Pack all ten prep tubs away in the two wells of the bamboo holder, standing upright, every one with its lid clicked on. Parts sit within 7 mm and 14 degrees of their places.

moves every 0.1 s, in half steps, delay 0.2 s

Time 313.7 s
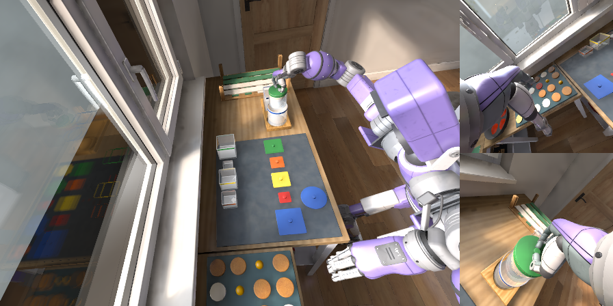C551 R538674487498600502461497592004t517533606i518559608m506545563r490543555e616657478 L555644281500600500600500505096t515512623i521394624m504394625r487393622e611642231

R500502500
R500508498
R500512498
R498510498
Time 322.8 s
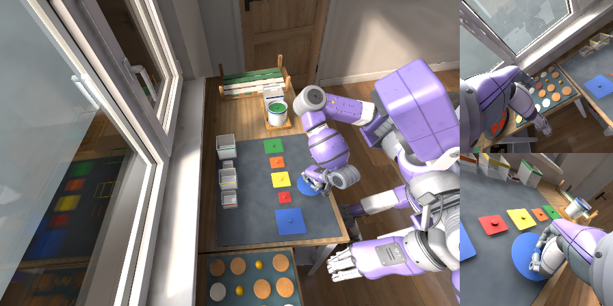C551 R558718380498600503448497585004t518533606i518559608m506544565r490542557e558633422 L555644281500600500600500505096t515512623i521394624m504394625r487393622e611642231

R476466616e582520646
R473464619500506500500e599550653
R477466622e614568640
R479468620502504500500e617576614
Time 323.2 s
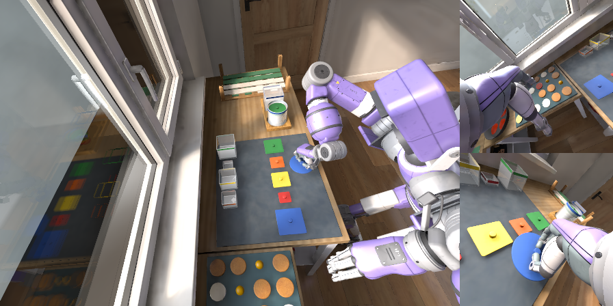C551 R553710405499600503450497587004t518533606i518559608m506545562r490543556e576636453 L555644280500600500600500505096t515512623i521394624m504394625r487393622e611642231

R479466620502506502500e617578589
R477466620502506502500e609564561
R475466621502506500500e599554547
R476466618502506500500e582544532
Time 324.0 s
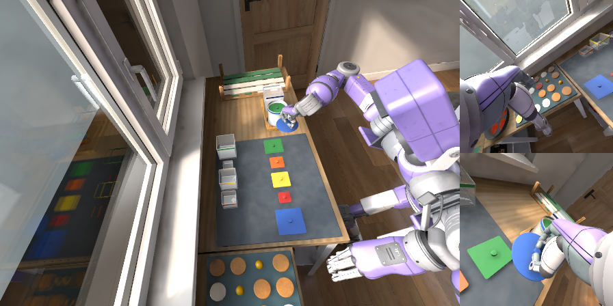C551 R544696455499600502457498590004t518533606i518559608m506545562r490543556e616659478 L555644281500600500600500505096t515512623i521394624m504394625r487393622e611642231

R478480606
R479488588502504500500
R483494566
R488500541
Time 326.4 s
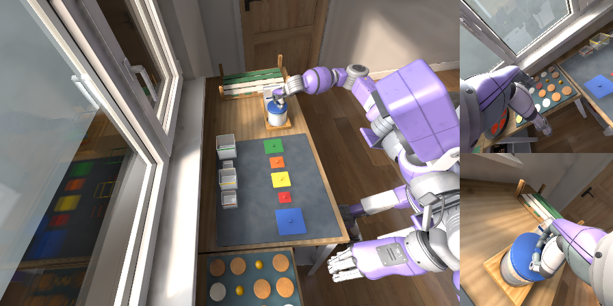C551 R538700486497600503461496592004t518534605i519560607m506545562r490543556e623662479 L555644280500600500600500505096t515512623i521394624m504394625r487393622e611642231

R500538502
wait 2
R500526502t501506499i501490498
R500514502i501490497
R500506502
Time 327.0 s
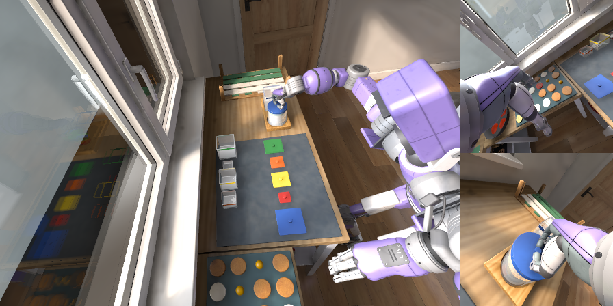C551 R538700486496600503461496592004t517534604i518561606m506545562r490543556e623662479 L555644280500600500600500505096t515512623i521394624m504394625r487393622e611642231

R500498502t501507498
R500494502
R500488500
R500484500
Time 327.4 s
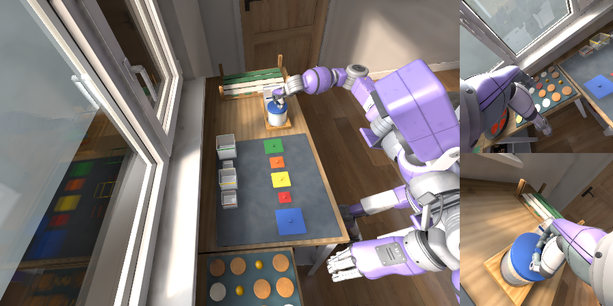C551 R538700486498600502461497592004t517533606i518559608m506545562r490543556e622662479 L555644281500600500600500505096t515512623i521394624m504394625r487393622e611642231

R500484500t501509495i502491495
R500488500
hold
hold
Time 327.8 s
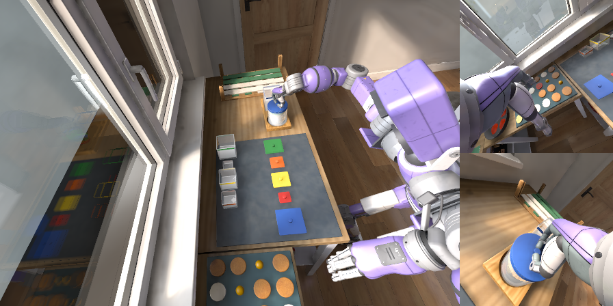C551 R538698486498600502461497592004t517533607i518559608m506545562r490543556e622662479 L555644281500600500600500505096t515512623i521394624m504394625r487393622e611642231

hold
hold
R500502498
R502508498
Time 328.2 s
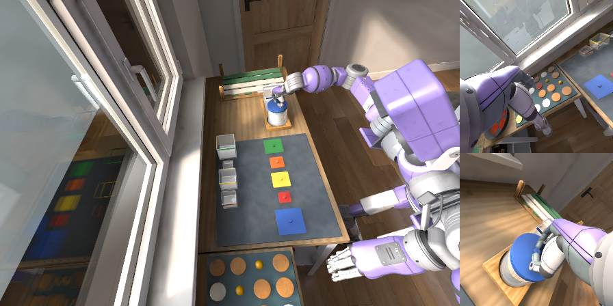C551 R538697486498600502461497592004t518533606i519559608m506545562r490543556e622662479 L555644281500600500600500505096t515512623i521394624m504394625r487393622e611642231

R502510500
R502508500
R502504500
R500504500
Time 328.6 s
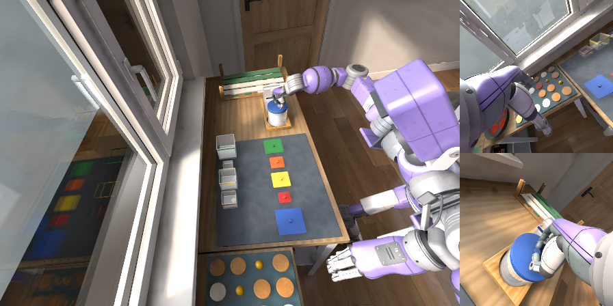C551 R538699486498600502461497592004t518533606i519559608m506545562r490543556e623662479 L555644281500600500600500505096t515512623i521394624m504394625r487393622e611642231

hold
hold
R500502500t501505498i501495498
R500500500t500500501i500499500
Rt500499500i500501500
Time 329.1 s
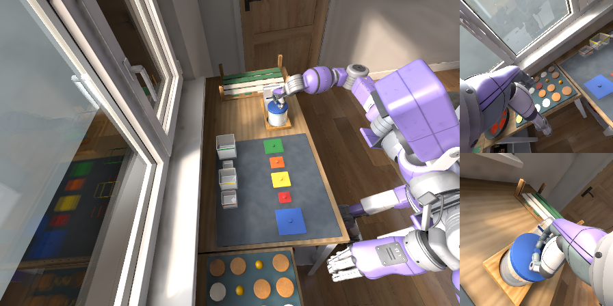C551 R538699486498600502461497592004t517533606i519559608m506545562r490543556e623662479 L555644281500600500600500505096t515512623i521394624m504394625r487393622e611642231

R498498500t500498500i500502500
R499492496t500497500i500503499
R498484487500498500500
R498482467500490500500t500499500i499502500m500499502r500499502
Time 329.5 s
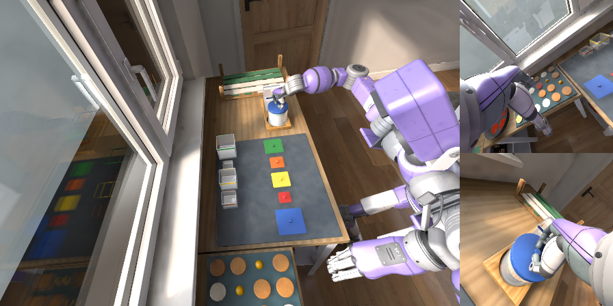C551 R538699486498600502461497592007t517531607i519561608m506545562r490543556e623662479 L555644281500600500600500505096t515512623i521394624m504394625r487393622e611642231

R496482444500484500500t500501499m500499507r500499505
R496490416500476500500m500498507r500499505
R494502393500470500500m500499507r500499506
R491514376500464500500m500500505r500499505
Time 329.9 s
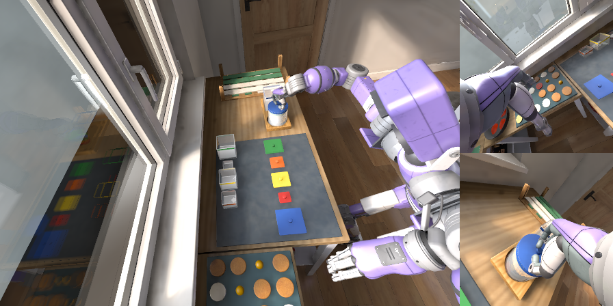C551 R538695478498600502453497588008t517530607i518563608m506544567r490542559e621661478 L555644281500600500600500505096t515512623i521394624m504394625r487393622e611642231

R492522372500462500500m500501504r500499504
R492526368498462500500m500500502
R492526370498462498500m500500501r500500501
R491526366500460498500m500500501e430480483 Le500500500
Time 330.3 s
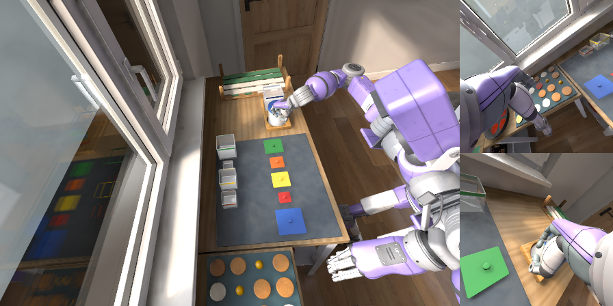C551 R536698452497600502432496573008t517531606i518563608m506543573r490540565e614659477 L555644281500600500600500505096t515512623i521394624m504394625r487393622e611642231

R492524370500462500500e425478476
R492524368498462500500e417478468
R492526368498462500500e410484459
R492524370500462500500e408484450
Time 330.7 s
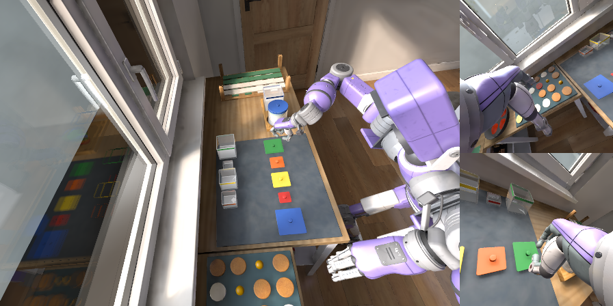C551 R534704424497600502414496551008t517531606i518563608m507543574r490540566e597655472 L555644281500600500600500505096t515512623i521394624m504394625r487393622e611642231

R492524370500462500500
R492524370498462500500
R492526370498462500500
R492526378500464500500e423502420
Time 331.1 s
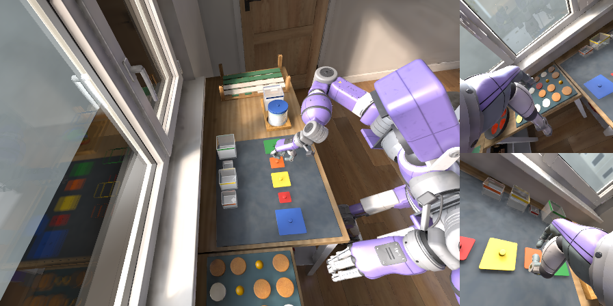C551 R533709396497600501403497526008t517531606i518563608m507543574r490540566e577653459 L555644281500600500600500505096t515512623i521394624m504394625r487393622e611642231

R492526393500468502500e438504427
R493524417498476502500
R497522442498482500500
R498514469
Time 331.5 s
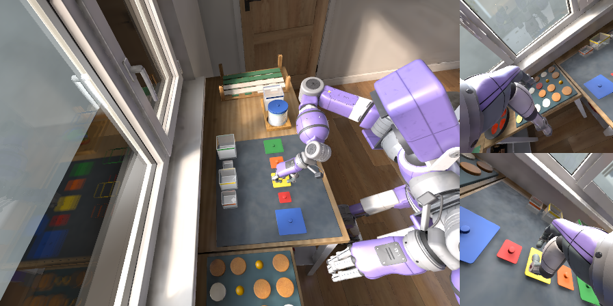C551 R531715371496600501400496501008t517531606i518563608m507543574r490540566e563654444 L555644280500600500600500505096t515512623i521394624m504394625r487393622e611642231

R499508486500496500500
hold
R500502500
hold
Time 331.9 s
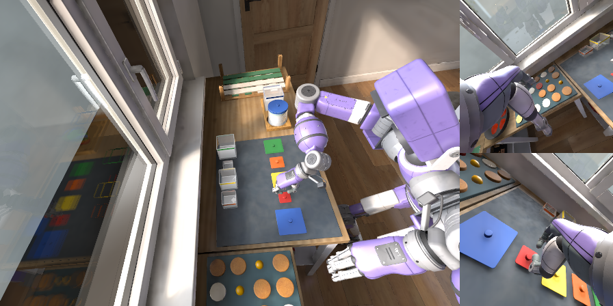C551 R531717365497600500400497495008t517531606i518563608m507543574r490540566e561655441 L555644281500600500600500505096t515512623i521394624m504394625r487393622e611642231

hold
R500510500t500498501i500502500
R500520500
R500528500t500499500
R500528500
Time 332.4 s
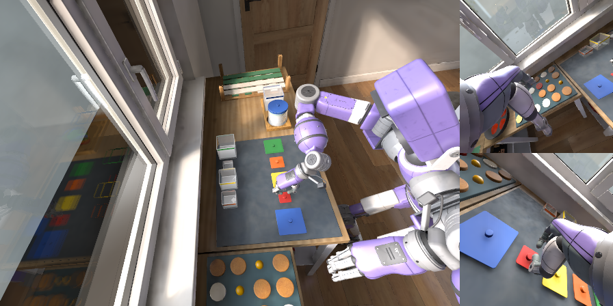C551 R530719365497600500400497495009t517530607i518564608m507543574r490540566e561657441 L555644281500600500600500505096t515512623i521394624m504394625r487393622e611642231

R500526500
R500522500
R500518500
R500512500
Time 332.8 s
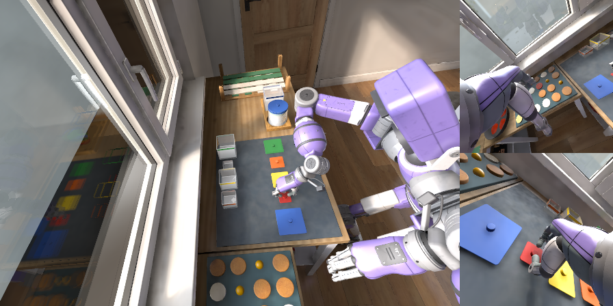C551 R530724365497600500400497495010t517529606i518565608m506543574r490540566e561659440 L555644281500600500600500505096t515512623i521394624m504394625r487393622e611642231

hold
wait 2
Rt500505500i500495500
hold
Ri500495500
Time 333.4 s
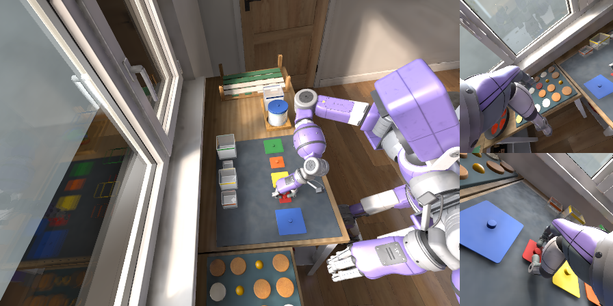C551 R530726365497600500400497495010t517529606i518565608m506543574r490540566e560661440 L555644281500600500600500505096t515512623i521394624m504394625r487393622e611642231

Rt500497500i500495500
Rt500498499i500499499
Rt501502498i501498498m500500498r500500499
Rt501506498i501497498m500500497r500500497
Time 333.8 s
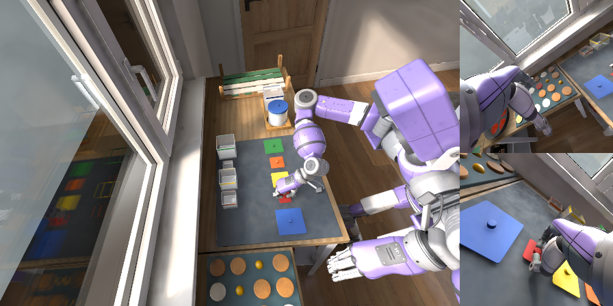C551 R531726365497600500400497495005t517532606i518560608m507543574r490540566e560661440 L555644281500600500600500505096t515512623i521394624m504394625r487393622e611642231

Rm500500497
Rt500505498i500494498m500500497r500500497
Rm500500497r500500497
R498496502t500505498i501494498m500500497
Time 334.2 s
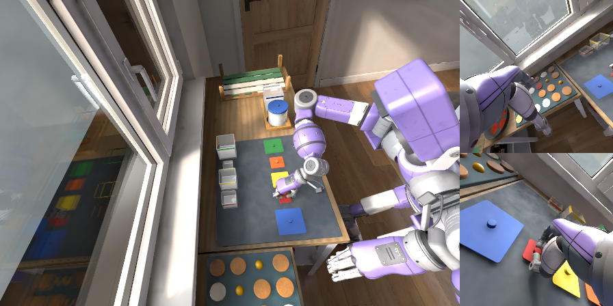C551 R531726365497600500400497495004t518533605i519560607m507543571r490540563e560661440 L555644281500600500600500505096t515512623i521394624m504394625r487393622e611642231

R493490505m500500497r500500497
R481482513m500500497
R467472524m500500497r500501497
R452466538
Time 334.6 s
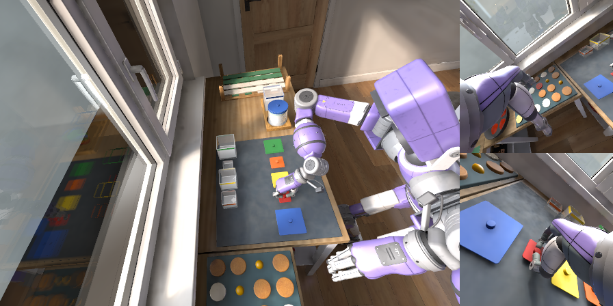C551 R530725366497600500400497495003t518533606i518559608m507544567r490540559e561659441 L555644281500600500600500505096t515512623i521394624m504394625r487393622e611642231

R433462551m500501497r500501498
R422462558e526474533
R413462563
R410464564r500502499
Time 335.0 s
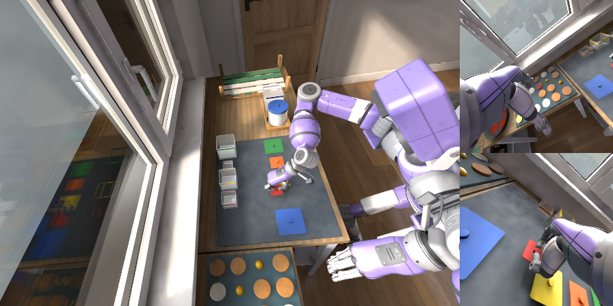C551 R520719373497600500400497495003t518533606i518560608m507544564r490541557e565656446 L555644281500600500600500505096t515512623i521394624m504394625r487393622e611642231

R408462568
R410466568
R408470568
R406476568
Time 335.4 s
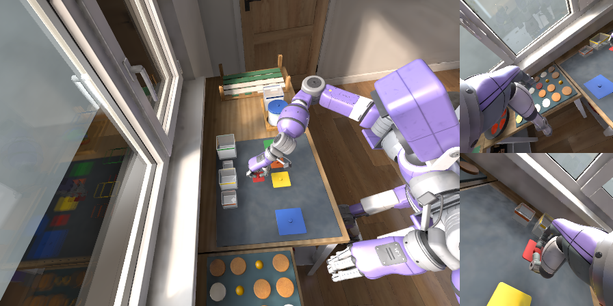C551 R499710388497600500400497495004t518533606i518560608m507545563r490543556e569652451 L555644281500600500600500505096t515512623i521394624m504394625r487393622e611642231

R408488566
R414504565
R424520557
R441530544
